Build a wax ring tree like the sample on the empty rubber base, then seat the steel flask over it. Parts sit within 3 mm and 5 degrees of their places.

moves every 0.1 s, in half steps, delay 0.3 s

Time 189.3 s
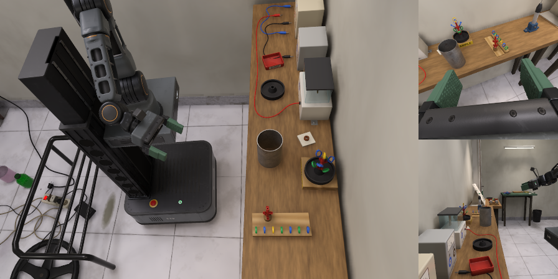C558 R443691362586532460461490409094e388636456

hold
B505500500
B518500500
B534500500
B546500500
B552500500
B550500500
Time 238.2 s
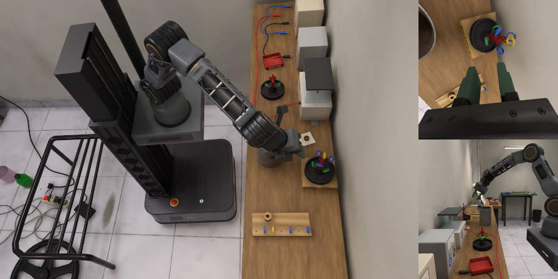C558 R532711355555583503583446485029e447643411

R502520446536554500500
R502522446536556500500
R501526444535556498500
R502530441535554498500
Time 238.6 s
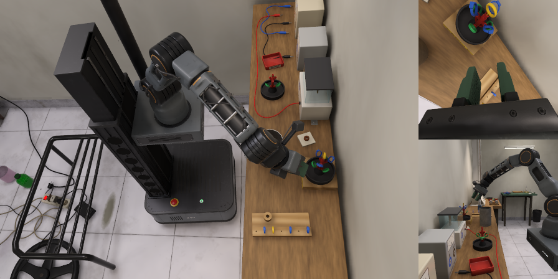C558 R532714344557582502567455441029e450647405

R503534436535554498500
R503540433532552498500
R504548430529548497500
R505552432527544497500
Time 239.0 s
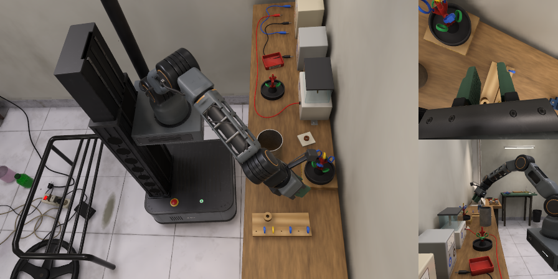C558 R533721330558581501532478408029e454657394

R505554439519534497500
R506552448512524497500
R506546462506514498500
R509540477
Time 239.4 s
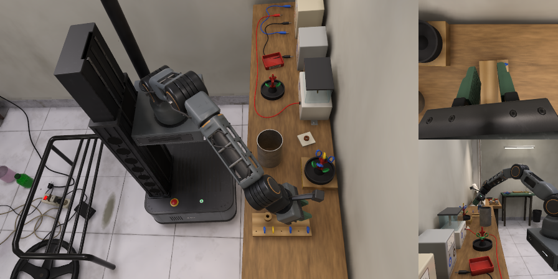C558 R534731316560580498502497400029e458669384

R508528490
R505518497500500500500
R503508501
hold
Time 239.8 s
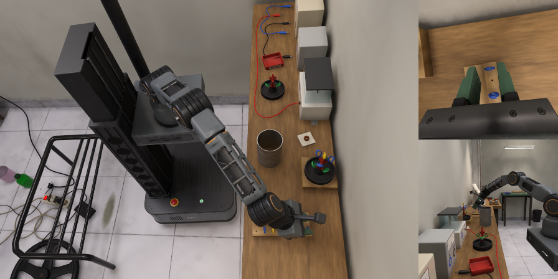C558 R535739311560580497496500400029e459676380

hold
hold
R506508501
R513518501499498498500
R518526502
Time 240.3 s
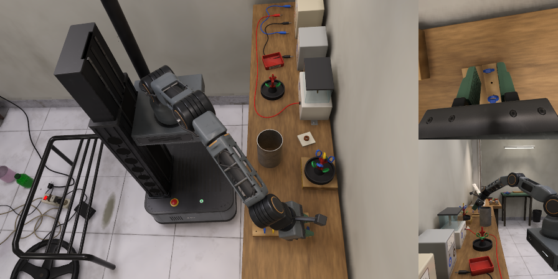C558 R536741311560580497496500400029e460678379

R517526501
R513518501
R507512500
R504504499
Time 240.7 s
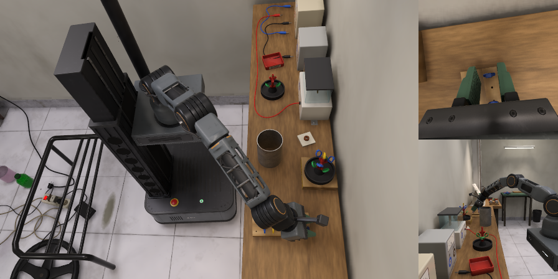C558 R538744311560580498496500400029e461681379

hold
hold
hold
R500500500500500500490
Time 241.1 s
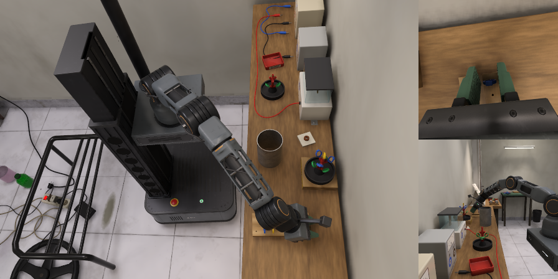C558 R540747311561580497496500400029e463684378

hold
hold
hold
hold
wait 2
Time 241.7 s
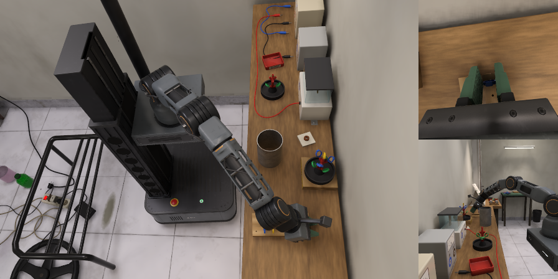C558 R540747311561580497496500400020e463684378

hold
R500492500
R500480500
R499464503
R499448510
R501428538501498502500
R501416567502494503500
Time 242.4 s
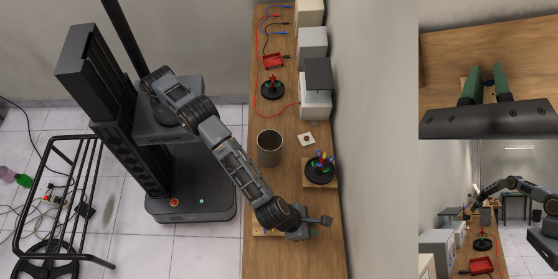C558 R540743311561580497496500400020e462682379

R501412591503494505500
R500418604506494508500
R501426613507494510500
R500434618505494511500
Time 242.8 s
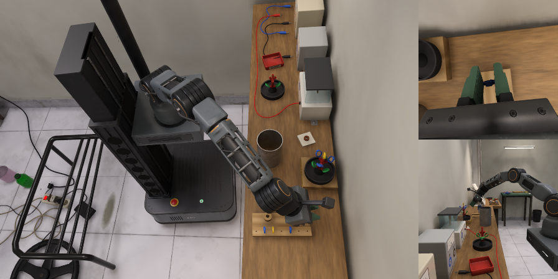C558 R540727323559581500499501400020e460666388

R499442621504494514500
R499448624503494515500
R500456625504494517500
R497462629502492518500
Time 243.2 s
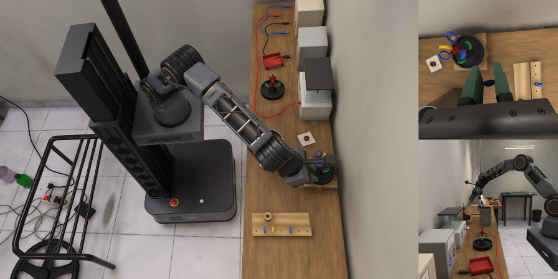C558 R540712347553585505503504400020e455651403

R499470631499492517500
R498476634499492517500
R498484634498492518500
R498492634498490518500
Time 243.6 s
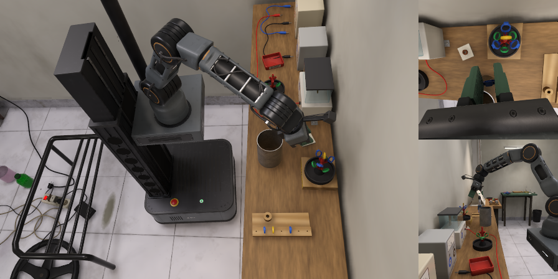C558 R539704374542590507507505400020e450642417

R498502634495488518500
R497508632495486518500
R497516632492486517500
R496524630492484517500
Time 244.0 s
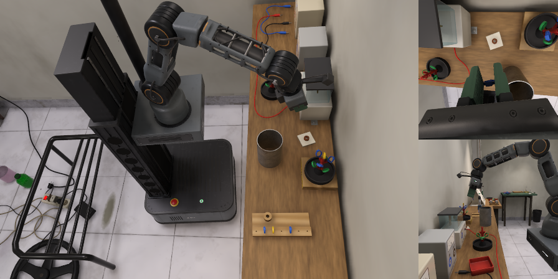C558 R538703402530595507513504401020e446639428

R495534629492482517500
R494542624492480517500
R494554620492480517500
R492562614492478517500
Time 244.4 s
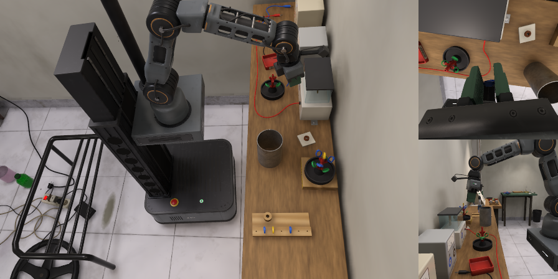C558 R537707430517598504524500403020e447638435

R490566596495480518500
R487566574497484517500
R489554541499490513500
R491538516500496507500
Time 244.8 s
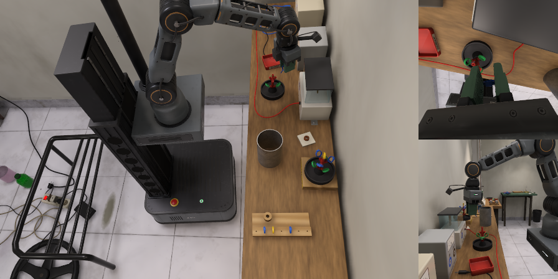C558 R535720453504600500538498408020e455642443

R494518502
hold
R500500500500500500500
hold
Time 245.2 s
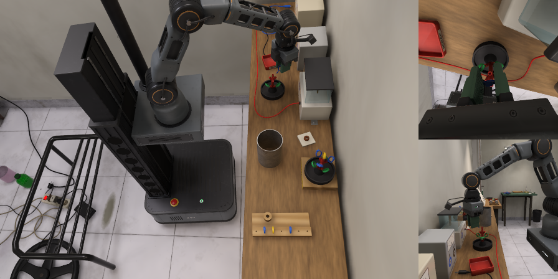C558 R534728459498600499542500409020e459644445

hold
R501506502501498497500
R503512505
R503514505501498497500
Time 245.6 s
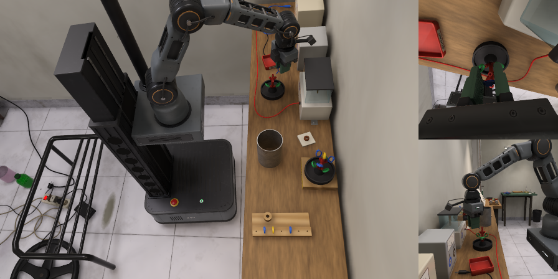C558 R534728459498600499542500409020e459644445

R504512502501498497500
R499508498
R496506498
R496504498
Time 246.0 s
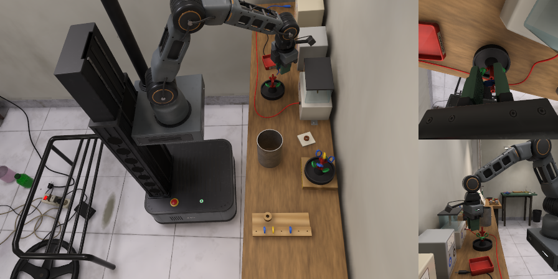C558 R534731460500600499544499410020e460645446

R497504499
R496504498
R496506498
R495508496
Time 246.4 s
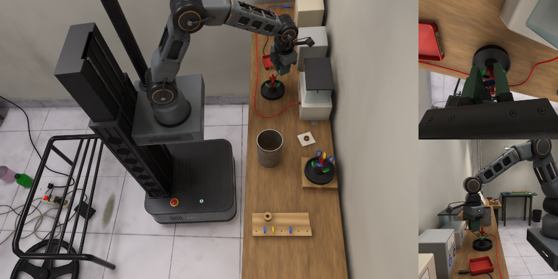C558 R534732459500600499544499410020e460644445

R496508498
R496504498
hold
R500500500
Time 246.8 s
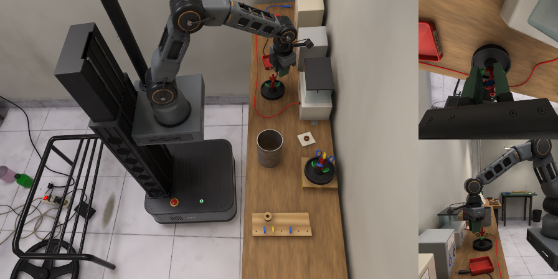C558 R533734459500600499544499410020e460644445

hold
R500500500500500500509
hold
hold
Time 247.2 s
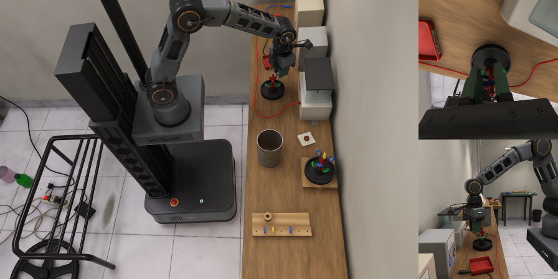C558 R533734459500600499544499410020e460644445

hold
hold
hold
hold
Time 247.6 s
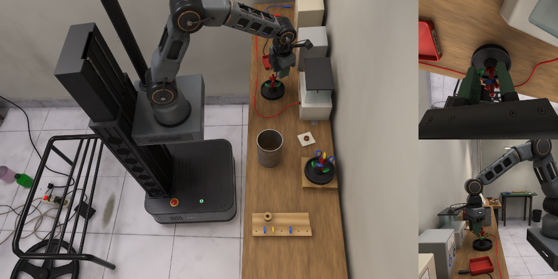C558 R532734459500600499544499410029e459644445

R500484500
R501466497
R498448479501504494500
R496440455503510491500
R493438421505518489500
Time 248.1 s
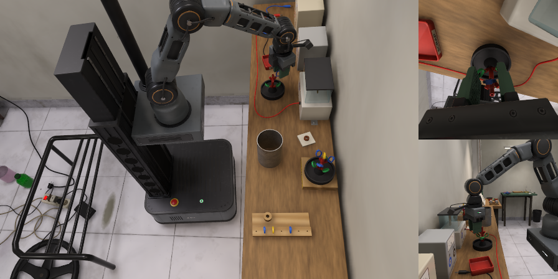C558 R532732459500600499544499410029e458643445

R489446394506524491500
R487458376510526493500
R486466372513526494500
R487474369512524492500
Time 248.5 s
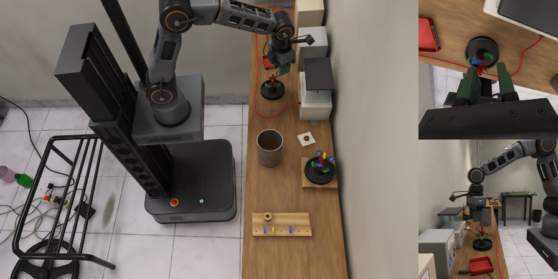C558 R531719447507600502535499406029e449639439

R487482369513524491500
R487488369515522490500
R489494368515520490500
R489500368514518488500
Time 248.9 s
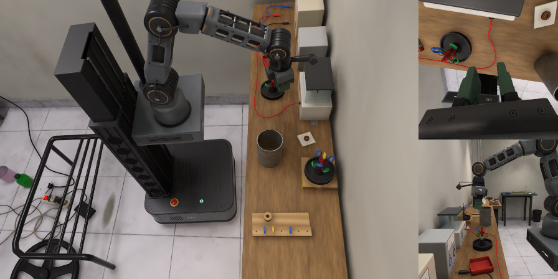C558 R529713423512599508520505402029e444637434

R489504368514516486500
R489510368512514482500
R489514368511512481500
R490520370508510480500
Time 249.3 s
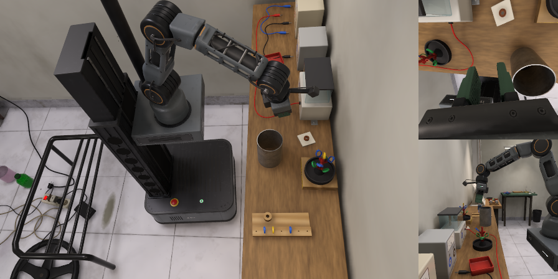C558 R526712392523596518505517402029e446639422

R491524369506510479500
R491530369504508478500
R491536369502508477500
R491542371498508479500
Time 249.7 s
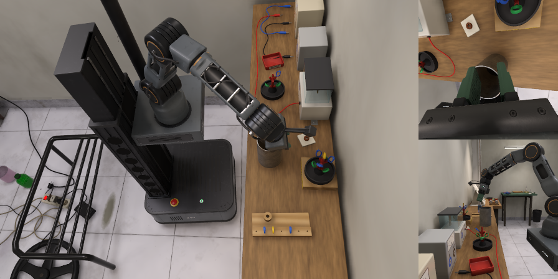C558 R524715364538590523500525403029e449646408

R493548375495508482500
R495556378493506483500
R497562384492506484500
R500564403492506488500
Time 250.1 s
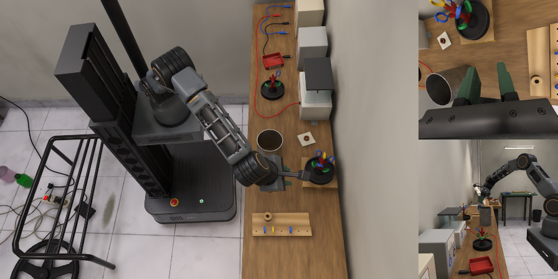C558 R521722336552583521498526403029e451658390

R504562427494506494500
R509552460
R511538483499500498500
R509520499
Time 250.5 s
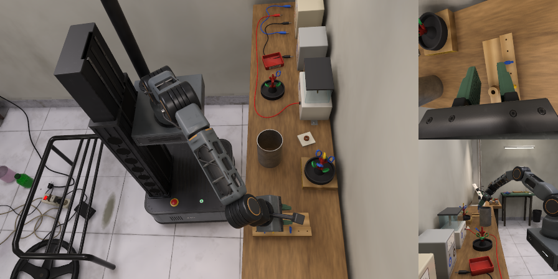C558 R521734314561578515496522402029e453675377

hold
hold
hold
R508508502
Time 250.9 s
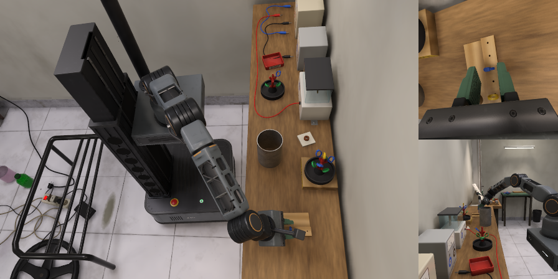C558 R522741310561578514496521402029e454680375

R515518504
R519524504499500503500
R519522504
R515518504
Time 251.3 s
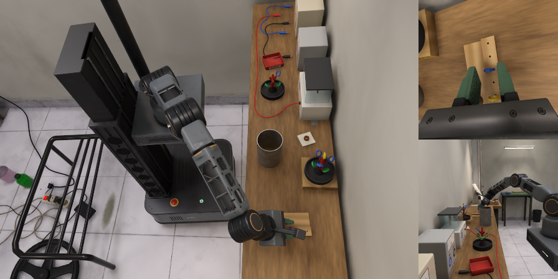C558 R523741310561578514496521402029e454680375

R509512503
hold
hold
R500500500
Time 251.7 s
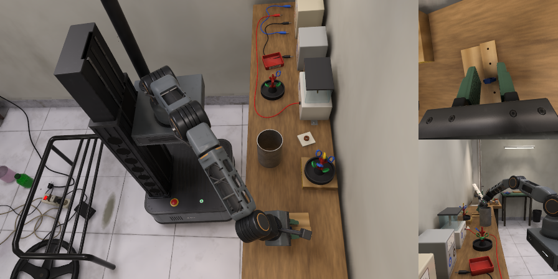C558 R526746311560578514496521402029e456683374

hold
R500500500500500500491
hold
hold
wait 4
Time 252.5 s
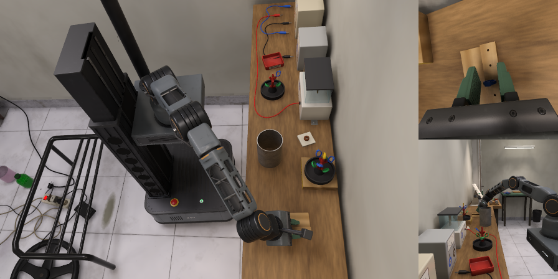C558 R527747311560578514496521402022e457684374

hold
R500492500
R500482500
R501466502
R501452509
R501430533499494498500
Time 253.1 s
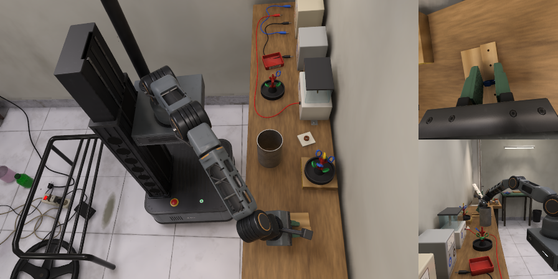C558 R527746311560578514496521402021e457683374

R502416561501488497500
R503410584499482496500
R503416599499474496500
R503424609500468493500
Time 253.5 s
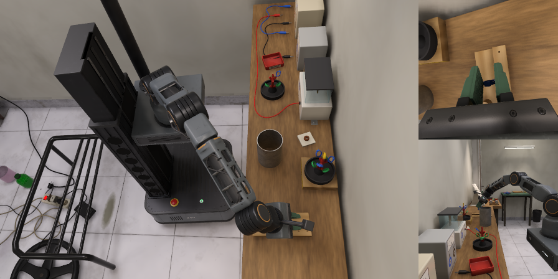C558 R527732318561578516500520402021e455672380

R503430616501464490500
R502438621501458487500
R502446626502454484500
R504456628503452483500
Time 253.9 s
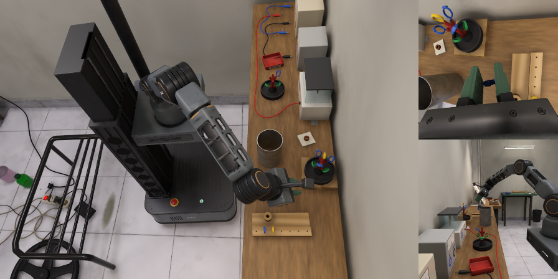C558 R528715340560575528522519404021e452656393

R503464630505450482500
R501472634507446478500
R500482637509446477500
R500492637512446478500
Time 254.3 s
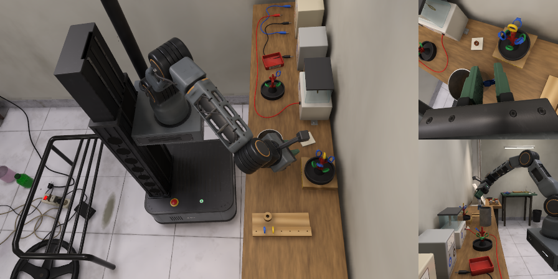C558 R528706366555568549554515417021e449647404

R499500635516446480500
R498512634518448481500
R498520634520450484500
R497530632523452487500
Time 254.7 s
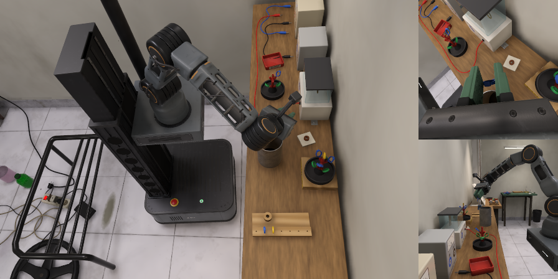C558 R528703391544557569580510441021e449644410

R495542626523454492500
R496554620525458498500
R496562613524462503500
R495566597518470509500
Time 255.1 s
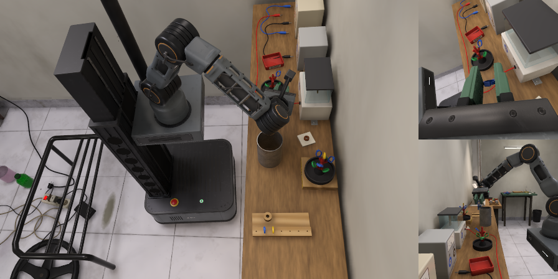C558 R527709422518540590597507478021e457646415

R496564577512476511500
R497552550508486509500
R501536526503494505500
R498518508501498502500
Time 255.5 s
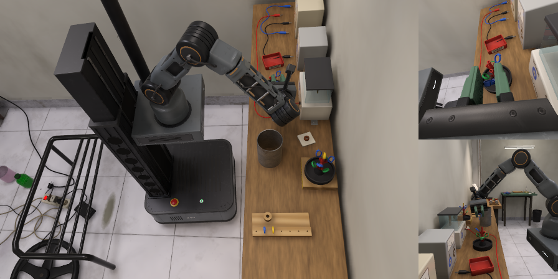C558 R526721441497529596599512500021e466652418

hold
hold
hold
R496498505
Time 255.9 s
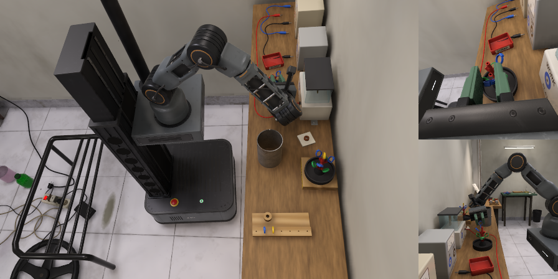C558 R526727446491526596599515505021e473657419

R492498513
R490498514503500501500
R493500512
R497504507
R499504506
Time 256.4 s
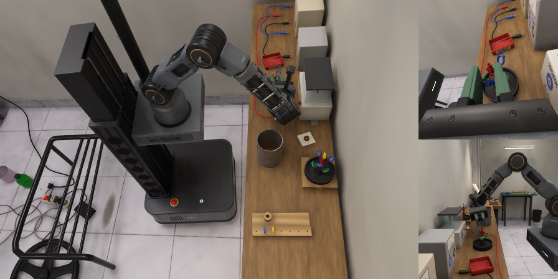C558 R525727448491526596599515505021e472656420

R499504503
R499504503
R501506504
R502506506
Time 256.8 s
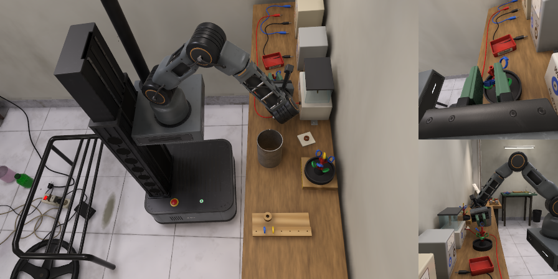C558 R524728449491525596599516505021e472656420

R502508506
R499508506
hold
hold
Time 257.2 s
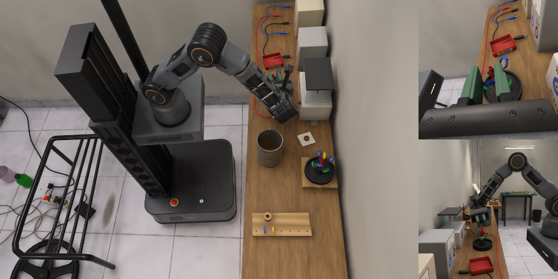C558 R524729450491525596599516505021e473656420

hold
R501500502500500500508
hold
R500500500
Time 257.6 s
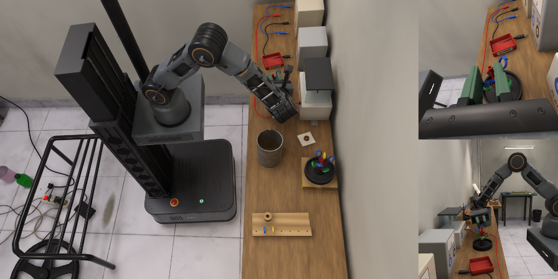C558 R524730451491525596599516505021e473657421

hold
hold
hold
hold
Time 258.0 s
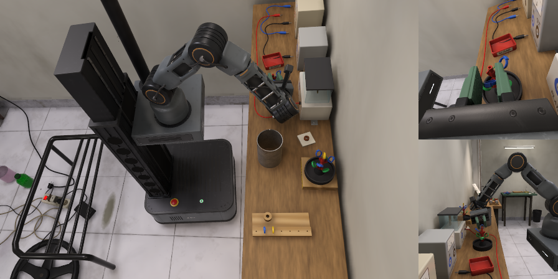C558 R524730451491525596599516505029e473657421

hold
R501486494
R502468484499500498500
R500450464497506495500
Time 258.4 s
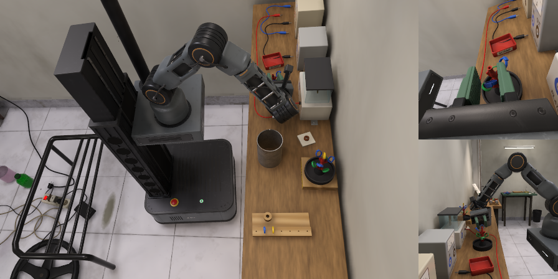C558 R524730451491525596599516505029e473657421

R497440442496514493500
R491440415491526494500
R487448391485536496500
R483460377480544499500
